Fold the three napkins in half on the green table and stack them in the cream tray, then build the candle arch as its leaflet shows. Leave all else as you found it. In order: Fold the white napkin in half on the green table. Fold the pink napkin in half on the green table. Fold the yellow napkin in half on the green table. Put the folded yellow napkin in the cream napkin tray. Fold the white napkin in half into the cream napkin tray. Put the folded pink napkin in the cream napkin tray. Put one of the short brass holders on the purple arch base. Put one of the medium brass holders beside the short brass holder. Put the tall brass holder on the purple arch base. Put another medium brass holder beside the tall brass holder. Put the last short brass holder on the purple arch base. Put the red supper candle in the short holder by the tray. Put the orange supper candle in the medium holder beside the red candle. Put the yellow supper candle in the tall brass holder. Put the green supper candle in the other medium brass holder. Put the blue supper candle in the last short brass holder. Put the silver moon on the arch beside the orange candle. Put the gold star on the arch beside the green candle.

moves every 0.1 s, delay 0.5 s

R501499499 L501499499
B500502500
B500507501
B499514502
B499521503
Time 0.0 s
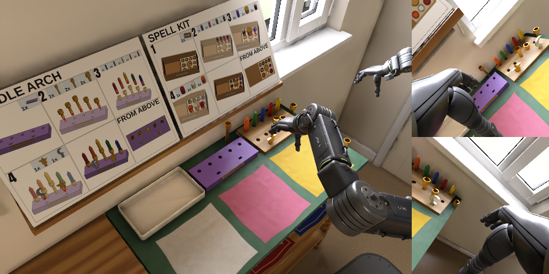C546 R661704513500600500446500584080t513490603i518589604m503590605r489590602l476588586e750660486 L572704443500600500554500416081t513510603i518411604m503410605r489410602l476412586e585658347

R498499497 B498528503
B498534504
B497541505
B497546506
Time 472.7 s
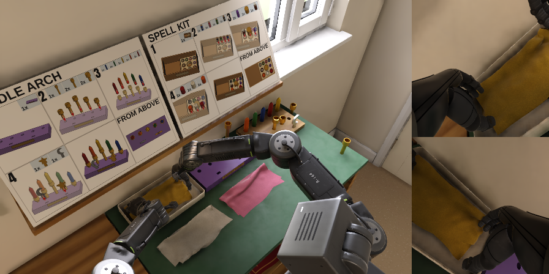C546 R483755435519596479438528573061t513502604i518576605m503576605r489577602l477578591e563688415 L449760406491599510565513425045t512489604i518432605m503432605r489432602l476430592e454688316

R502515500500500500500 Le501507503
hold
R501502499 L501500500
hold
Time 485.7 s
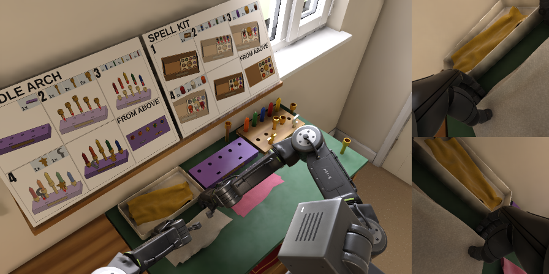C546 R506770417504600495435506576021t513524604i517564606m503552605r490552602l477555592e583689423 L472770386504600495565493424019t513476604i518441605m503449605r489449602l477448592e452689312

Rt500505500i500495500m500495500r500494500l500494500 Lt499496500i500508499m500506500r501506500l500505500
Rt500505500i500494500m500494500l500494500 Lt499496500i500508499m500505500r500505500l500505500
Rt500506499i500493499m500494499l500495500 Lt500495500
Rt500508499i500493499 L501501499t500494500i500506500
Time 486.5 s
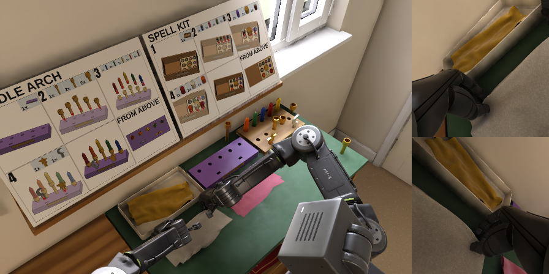C546 R506770417505600495435507576006t513529606i517554606m503542606r490539603l476542592e583689423 L472770386504600494565493424000t513469605i518452605m503460606r489461602l477459592e452689312

Ri500494500 Lt502475491i498511495m501507496
Ri500494499 Lt505459480i497518491m501511494
Rt500505499i500494498 Lt508450468i497524486m502515491
Rt502521493i499490496m501493497
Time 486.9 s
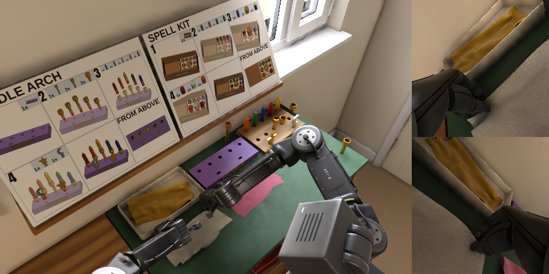C546 R506770417505600495435507576003t513529606i517548606m503542606r490539603l476540592e583689423 L472770386504600494565493424000t513468606i518454607m503460607r489462602l477460592e452689312

R501502500t504536482i498482491m501489494 Lt507454469
Rt507545470i497476486m502486491 Lm502514491
hold
Rt506543471m500485491 L499502499
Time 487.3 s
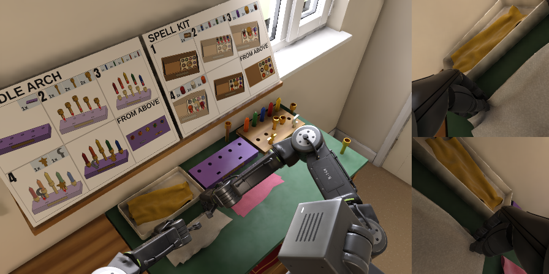C546 R506770417505600495435507576001t513529606i518544606m503542606r490539603l476540592e583689423 L472770386504600494565493424000t513465606i518455606m504459607r489462602l477460592e452689312

Lt506459471
R501502500
Li496532484
hold
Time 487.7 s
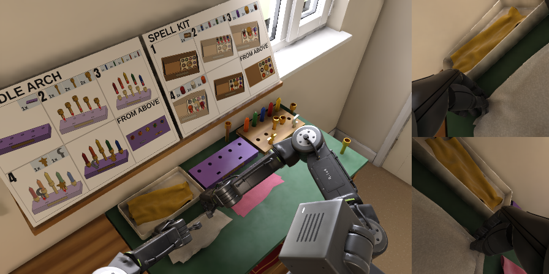C546 R506770417505600495435507576000t513531605i518544606m503542606r490539603l476540592e583689423 L472770386504600495565493424000t515460604i519451607m503462606r489462602l477460592e452689312

hold
Lt506464473m501505496
Lm500502499
Lt508468475
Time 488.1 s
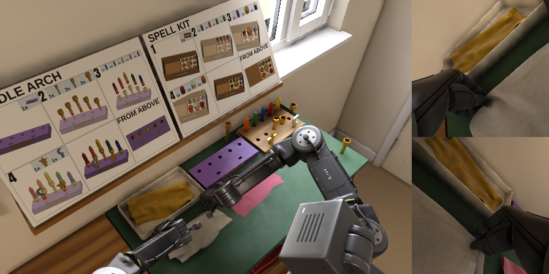C546 R506770417505600495435507576000t513531605i518544606m503542606r490539603l476540592e583689423 L472770386505600495565493424000t515456603i519448608m504465604r489462602l477460592e452689312

Lt508472477
Lt507484487i497521489
Li497519489
hold
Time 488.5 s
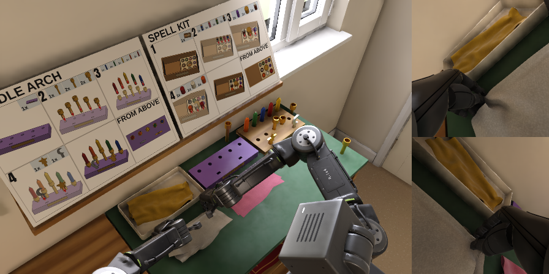C546 R506770417505600495435507576000t513531605i518544606m503542606r490539603l476540592e583689423 L472770386504600495565493424000t511449600i520449608m505471599r489462602l477460592e452689312

hold
Li497518490
hold
hold
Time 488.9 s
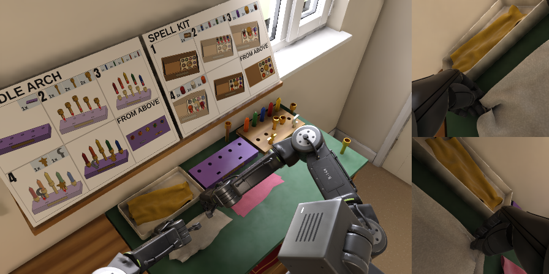C546 R506770417505600495435507576000t513531605i518544606m503542606r490539603l476540592e583689423 L472771386505600494565493424000t511439594i518460604m505471600r489462602l477460592e452689312

hold
Li497519489
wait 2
Lt506490492i497514492m500499500r500498500l499498500
L500499500t504503502i499507497m499495503
L500498500t502523509i499495501m499486505r500493500l499494500
L500497500t501529510i499492502m498487505r500495500l500492501
Lt501525508i499495501m499488503r500495500l501495500
L501497499t501525509i500493502m499490504r500497500l500497500
L501496499t501530510i500489502m499486505r500495500l500496500
L501495499t501527510i499486502m499487506
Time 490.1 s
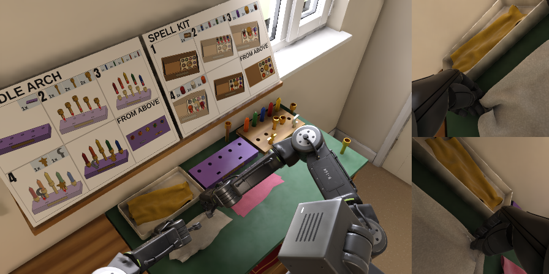C546 R506770417505600495435507576000t513531605i518544606m503542606r490539603l476540592e583689423 L472771386505600494565493424000t511440595i519461604m505470600r489461602l477459592e452689312

L500494500i501487502m499483506r500495500l500496500
L500493500t500527510i501488503m499485507
L501490500t500528510m499482507r500497500l500497500
L501487500m499483508
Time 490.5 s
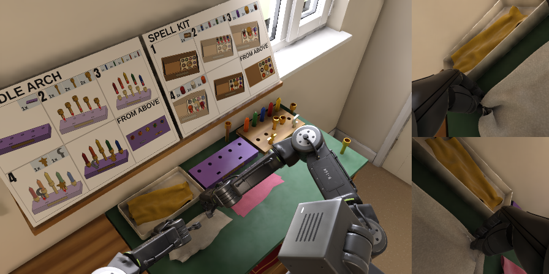C546 R506770417505600495435507576000t513531605i518544606m503542606r490539603l476540592e583689423 L472770386505600494565493424000t512446595i518460604m504467599r489454602l477452592e452689312

L501485500t500529511i500487504m499483507r500498500l500498500
L501483500t500529511m499483508
L501484499t500530511m499480508r500498500l500498500
L500485499t500534511i501481504m499477508r500493500l500493500
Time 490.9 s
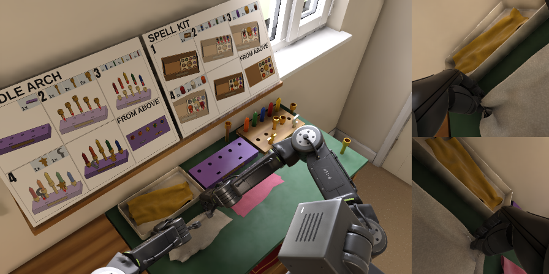C546 R506770417505600495435507576000t513531605i518544606m503542606r490539603l476540592e583689423 L472768386505600494565493424000t512446594i518459602m504467598r489449602l477447592e452688312

L500489499t500541510i501474503m499472508r500490500l500489500
Lt500542511i501476504m498466509r500489500l500488500
L501498500r500492500
hold
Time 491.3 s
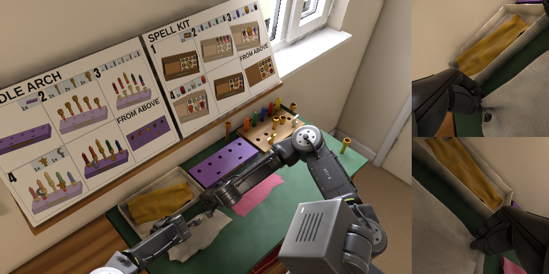C546 R506770417505600495435507576000t513531605i518544606m503542606r490539603l476540592e583689423 L472763386505600494565493424000t513446594i518460602m504467597r489446602l477445592e451685310

Lt501538509m499481505
Lt501515501i499489500m501495500
Lt500505500m501498500
Li499497500
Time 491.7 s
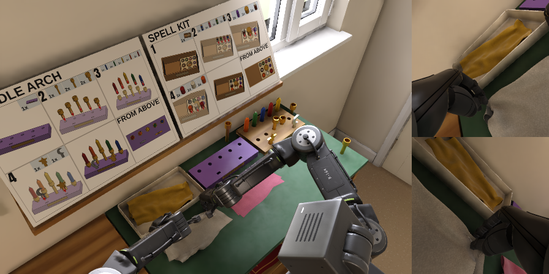C546 R506770417505600495435507576000t513531605i518544606m503542606r490539603l476540592e583689423 L472760386505600494565493424000t513449594i518461599m504462596r489437602l477434592e451683309

hold
hold
hold
hold
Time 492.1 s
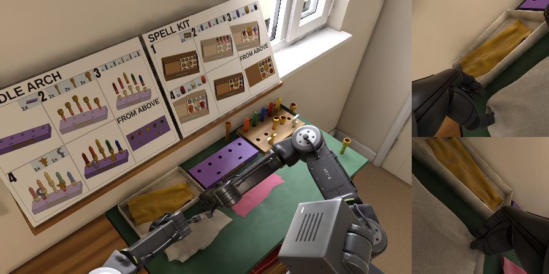C546 R506770417505600495435507576000t513531605i518544606m503542606r490539603l476540592e583689423 L472760386505600494565493424040t513487604i519435606m502434605r489433602l477431592e451683310

hold
L502505502501501501500
L503511505502501501500e502506507
L503517507502500502500e504509512
L503519507503500502500
L502519505
L503517502503500502500
L502513500
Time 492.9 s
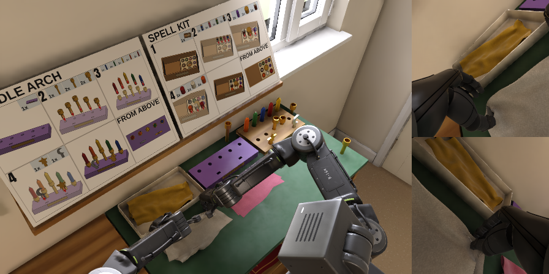C546 R506770417505600495435507576000t513531605i518544606m503542606r490539603l476540592e583689423 L472760386504600495565493424044t512489604i518432606m503432605r489433602l477431592e451684310

L501509500
hold
hold
hold
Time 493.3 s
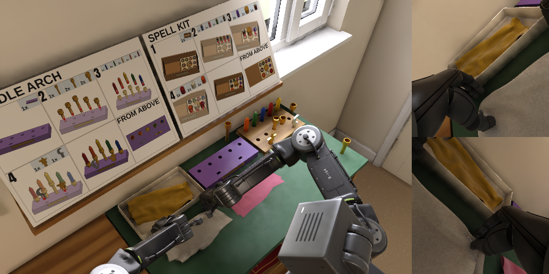C546 R506770417505600495435507576000t513531605i518544606m503542606r490539603l476540592e583689423 L473767388502600497565497424044t512489604i518432606m503432605r489432602l477431592e453688313

Lt500497500i500503500m500502500r500502500l500501500
Lt500494500m500501500l500503500
Lt501483498i500508499m500504500r500505500l500506500
Lt500497500i500503500m500501500r500503500l500503500
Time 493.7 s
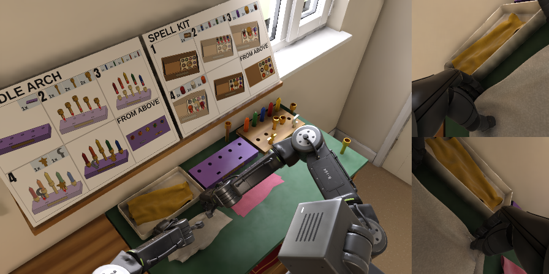C546 R506770417505600495435507576000t513531605i518544606m503542606r490539603l476540592e583689423 L473770389501600499565498424044t512489604i518432606m503432605r489432602l477431592e453690314

Lt501489498i500508499m500505500r500507500l500506500
Lt500505501i500500501m500503500r500501500l500501500
Lt500502501i500502500m500502500r500502500
Lr500502500l500503500
Lt500493499i500505499m500501500r500506500l500506500
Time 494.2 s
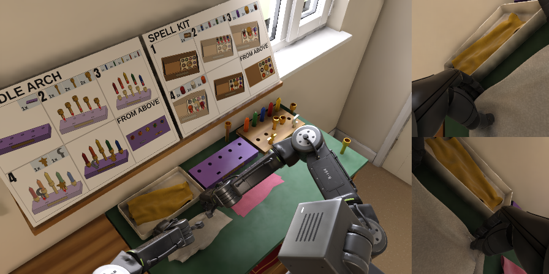C546 R506770417505600495435507576000t513531605i518544606m503542606r490539603l476540592e583689423 L473770389501600499565498424034t513482604i518436605m503434605r489435602l477434592e453690314

Lt500498500i500502500m500502500r500502500l500500499
Lt500498500i500502500m500504500r500502500l500502500
Lm500504500
Li500501500m500504500
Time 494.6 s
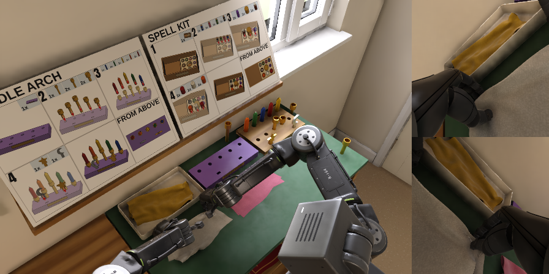C546 R506770417505600495435507576000t513531605i518544606m503542606r490539603l476540592e583689423 L473770389501600499565498424028t513480604i518440606m503438605r489439602l477437592e453690314

Lt501487496i500507498m500502499r500504500l500504500
Lt503474490i499514496m500505498l500504500
Lt505464481i499520493m500509497r500504500l500504500
Lt504474484
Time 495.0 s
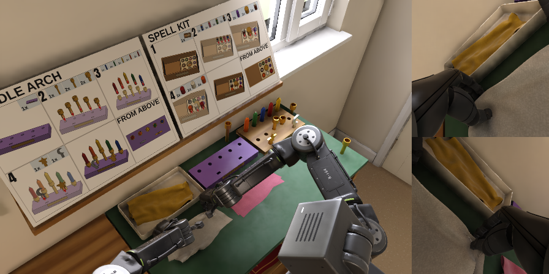C546 R506770417505600495435507576000t513531605i518544606m503542606r490539603l476540592e583689423 L473770389501600499565498424023t513477604i518443605m503440605r489443602l477440592e453690314

Lt503482490i500515494r500503500l500503500
Lt502489495i500514495m501503500r500504500l500504500
Lt501496499i499510497m501501500
Lt500500502i498508498m500501501r500503500l500503500
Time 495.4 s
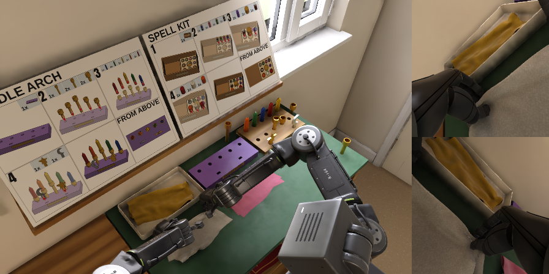C546 R506770417505600495435507576000t513531605i518544606m503542606r490539603l476540592e583689423 L473770389501600499565498424005t514465601i517451603m503445604r489446602l477444592e453690314

Lt500503502i498507498m500500501
Lt500505503i499506499r500502500l500502500
Lt500505502i499505499
Lt501505502i500503499m500499500
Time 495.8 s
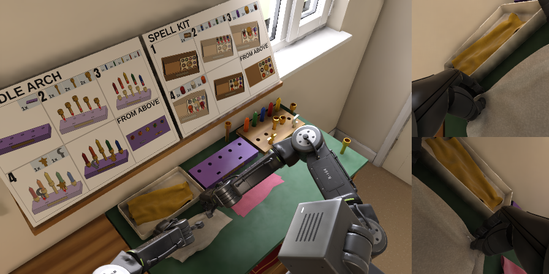C546 R506770417505600495435507576000t513531605i518544606m503542606r490539603l476540592e583689423 L473770389501600499565498424000t514457598i519449605m503449603r489450602l477448592e453690314

Lr500501500l500501500
Lt501503501
Li500500501
Lt500502501
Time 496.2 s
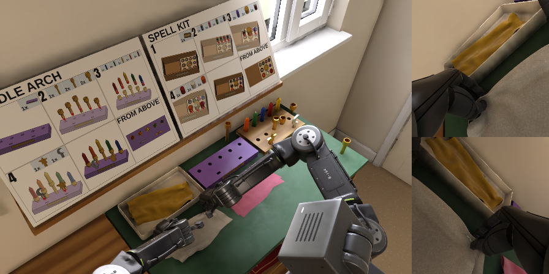C546 R506770417505600495435507576000t513531605i518544606m503542606r490539603l476540592e583689423 L473770389501600499565498424000t512462602i518451605m504449605r489453602l477452592e453690314

Lt500502501i500499500
hold
Lr500501500
hold
Lt500495498i500503499m500501500
Lt502481492i499510496m500505498
L501499499t504470483i499517493m500509497
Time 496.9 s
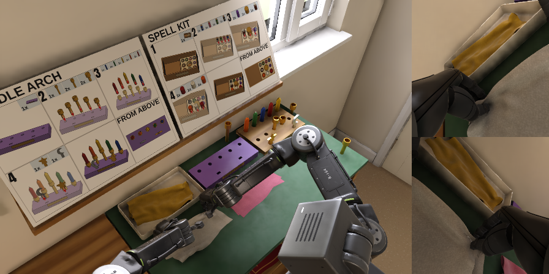C546 R506770417505600495435507576000t513531605i518544606m503542606r490539603l476540592e583689423 L473770389501600499565498424005t513468604i518452605m504448605r489454602l477453592e453690314

Lt506467477i499520490m500510496
hold
Lt507469479i502523489l500501500
hold
Lt506471480m501508496r500501500l500502500
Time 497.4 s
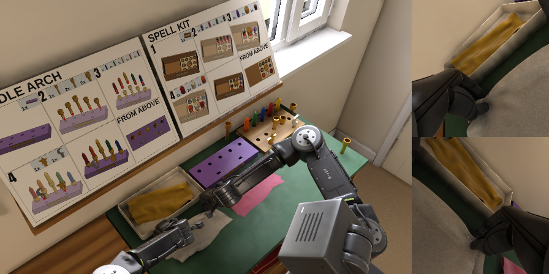C546 R506770417505600495435507576000t513531605i518544606m503542606r490539603l476540592e583689423 L473770389501600499565498424000t513464603i518453604m504450604r489455602l477453592e453690314

Lt506472480i498525488m501509496r500502500
hold
hold
Ll500501500
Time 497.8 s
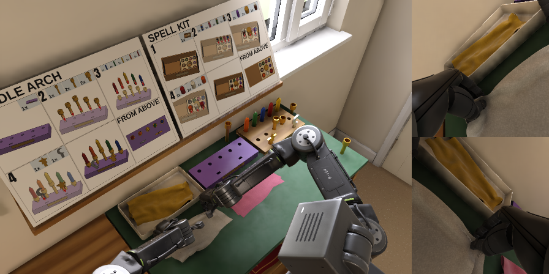C546 R506770417505600495435507576000t513531605i518544606m503542606r490539603l476540592e583689423 L473770389501600499565498424000t512459601i517451605m503453604r489455602l477453592e453690314

Li498526487
R502498498501500501500 L501495499t505476484i498523489m501508496l499500500
R503492497502500502500 L501489498500500501500t502490496i499514495m500505499r500498500l499498500
R503486496503500502500 L502484497501500502500t500506503i500505499m500501501r500496500l499496500
R503481496504500503500 L503481496502500502500t500507503i499503499m500499501r501500500l500498500
R503479495504500503500 L503480495502500502500t502489495i498512495m500504498r500503500l500503500e500486496
R503478495504500503500 L503479494502500502500t504472484i498519491m501508496
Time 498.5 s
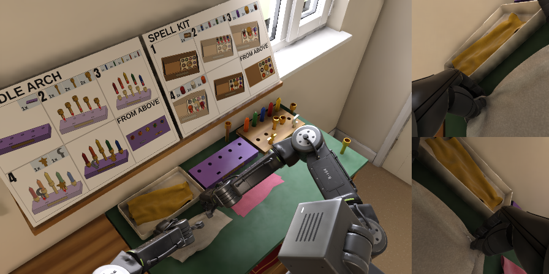C546 R506770417505600495435507576000t513531605i518544606m503542606r490539603l476540592e583689423 L473770389501600499565498424000t513458601i518451606m503453604r489457602l477456592e452690314

R503477495504500504500 L502477495502499502500t506464475i498523488m501511494
R503476495504500504500 L503476495502500502500
R503475494504500504500e506488499 L502475494503500503500
R502474494505500504500e504486498 L502474494504500504500t506467476
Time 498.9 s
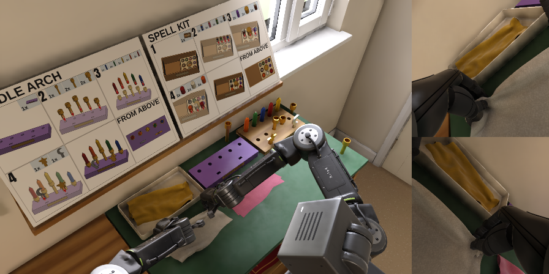C546 R507767416503600497435504576000t513531605i518544606m503542606r490539603l476540592e585688423 L473766388500600500565500424000t513463603i518452606m503453605r489455602l477453592e452688313

R502473494506500504500e504485498 L502473494505500504500i497524488
R501473494506500505500e504487498 L501472494506500505500
R501473494506500505500 L501473494506500505500
R501473495505500505500 L502473494505500505500
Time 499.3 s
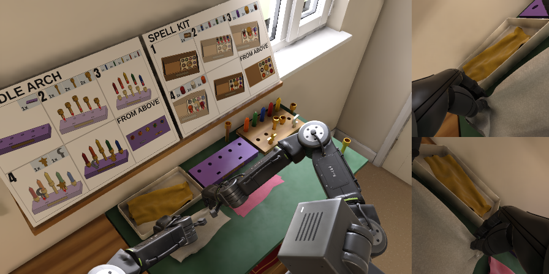C546 R507759415498600502435497576000t513531605i518544606m503542606r490539603l476540592e588685423 L474759387497600502565503424000t513460603i519452606m505453605r489458602l477457592e452683310

R501473495505500505500 L501474495505500505500
R501474495505500504500 L501474495505500504500
R501475495505500504500 L501476495505500504500i498524487e501487492
R501476495505500504500e500484495 L501477495505500504500e504483493
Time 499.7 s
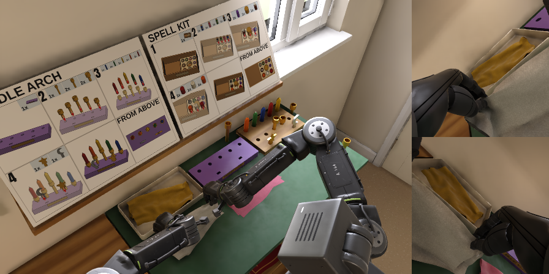C546 R508750413492599509435488575000t513532605i518544606m503542606r490539603l476540592e590679422 L474749385492599509565512425000t513460602i518452606m505453605r489458602l477457592e451677306

R501478495505500504500e499478493 L501478495504500504500e507478495
R501479495505500504500e499478492 L501479495504500504500e507479495
R501479495504500503500e500483494 L501479495504500504500
R501480496504501503500e500484494 L501481496504500504500
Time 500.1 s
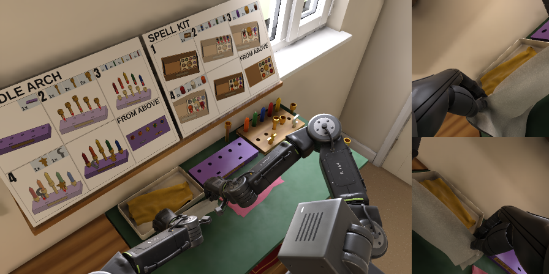C546 R508742412487598514436481574000t513532605i518544606m503542607r490539603l476540592e591677422 L474741384487598514564519425000t513460602i518452606m505453605r489458602l477457592e451675304

R501485497e500487495 L501485497
R501492498502500502500e499491496
Re499496498
hold
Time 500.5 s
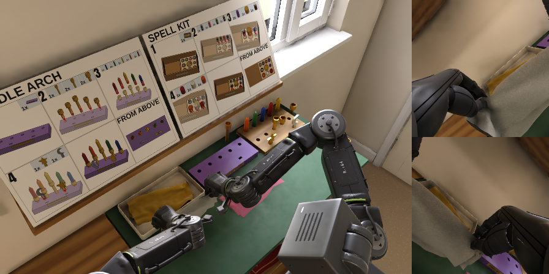C546 R507734411483597520437474573000t513532605i518544606m503542607r490539603l476540592e592670420 L474733383483597519563526427000t513460602i518452606m505454605r489458602l477457592e453668301

hold
hold
hold
hold
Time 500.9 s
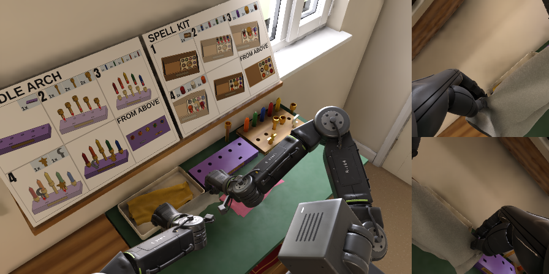C546 R508729410480595523438469572000t513532605i518544606m503543607r490539603l476540592e592665418 L474728382480595523562530428000t513460602i518452606m505454605r489458602l477457592e454665299

hold
hold
hold
hold
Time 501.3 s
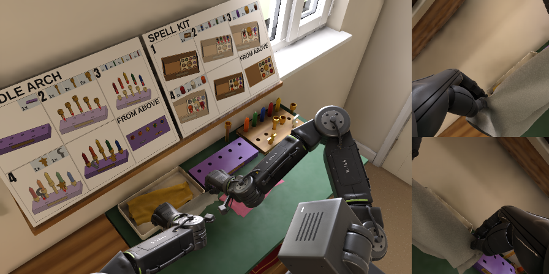C546 R508729410480595524438469572000t513532605i518544606m503543607r490539603l476540592e592665418 L474728382480595522562530428000t513460602i518452606m505454605r489458602l477457592e454665300

R494500505501500500500 L494500505502500501500
R487501511501500501500 L487502511503500501500
R480503517 L480504519
R478506520 L476506523
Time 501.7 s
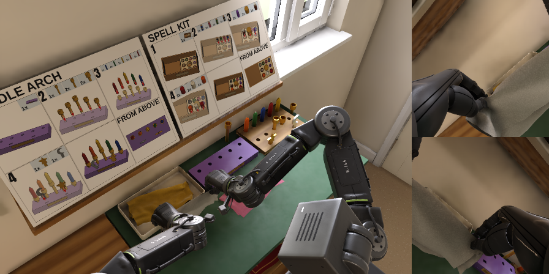C546 R508729410480595524438469572000t513532605i518544606m503543607r490539603l476540592e592665418 L474728382480595522562530428000t513460602i518452606m505454605r489458602l477457592e454665300

R477507521500500500500 L475507525500500500500e500508509
R479509521 L474508525e501506510
R480509519500500500500 L475508525500500499500
R482510517499500500500e486508500 L476509524
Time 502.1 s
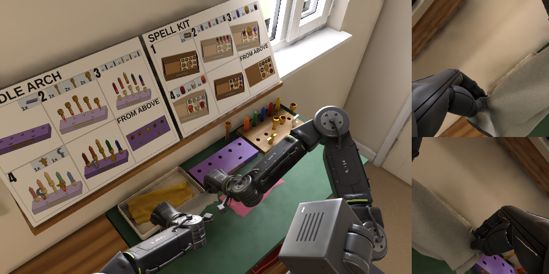C546 R506729411480595524438468572000t513532605i518544606m503543607r490539603l476540592e591666418 L473728383479595524562532428000t513460602i518452606m505454605r489458602l477457592e453666300

R484511514e485507499 L478510524500500499500
R486511513499500499500 L479512523
R487511510 L481514522499500500500
R488511510 L483516521
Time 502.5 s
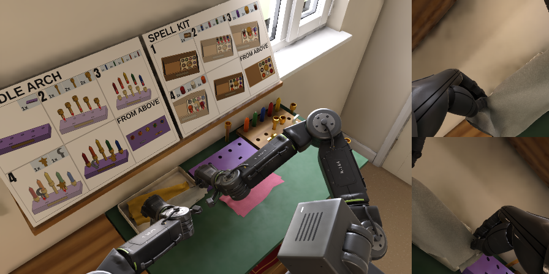C546 R498732418480595524438469572000t513532605i518544606m503543607r490539603l476540592e587669419 L464731391479595524562532428000t513460602i518452606m505454605r489458602l477457592e453669302

R491511508 L485516517
R493511507499500500500 L489516513500500499500
R496510505 L494514506500500499500
R497509505499500499500 L499512500
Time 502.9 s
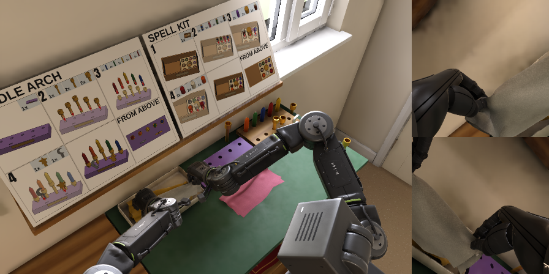C546 R492736424481596523438470573000t513532605i518544606m503543607r490539603l476540592e581672419 L455735401481595523562530428000t513460602i518452606m505454605r489458602l477457592e453673308

R499507504 L505511494499500500500
R499507504 L508509491e499502499
R499506503499500500500 L509509489499500499500e499502499
R499506503 L508508490e499501498
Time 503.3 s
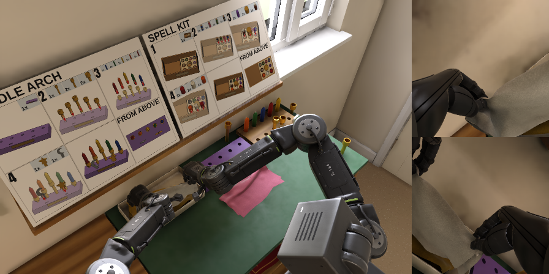C546 R489739427481596522438471573000t513532605i518544606m503543607r490539603l476540592e579674419 L451740406481596522563529428000t513460602i518452606m505454605r489458602l477457592e454676311

R499505503499500499500 L505508492499500499500
R498505503 L503506495
hold
hold
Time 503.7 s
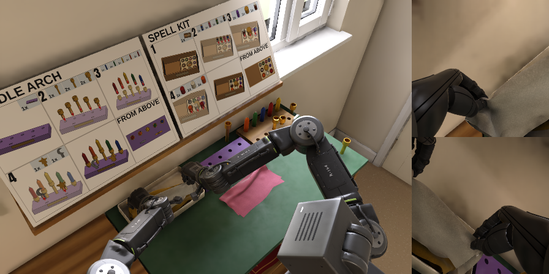C546 R488742429482596521437472573000t513532605i518544606m503543607r490539603l476540592e578676419 L451744405482596521563528427000t513460602i518452606m505454605r489458602l477457592e454679312

hold
hold
hold
R498503503499500499500 L499502502499500499500
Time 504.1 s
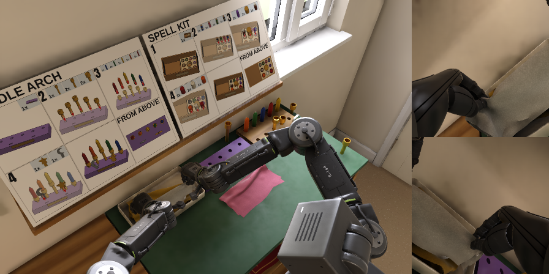C546 R487745430483597520437474573000t513532605i518544606m503543607r490539603l476540592e577678419 L453747403483596520563527427000t513460602i518452606m505454605r489458602l477457592e453679311

R495506506498500499500 L496505505497500498500
R493508509497500498500 L494508507496500497500
R492509510497500498500e489504497 L493509509496500497500
R491510511497500497500 L492509509496500497500
